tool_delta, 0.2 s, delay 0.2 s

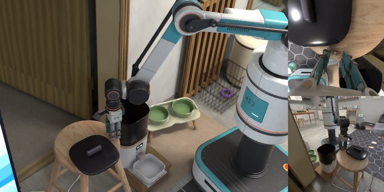R -61 1379 1255, 0 100 0, -38 0 93, 40. Camera 1851, 4 68 74, 100 -6 0

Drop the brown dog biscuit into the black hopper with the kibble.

R500500500500500500479
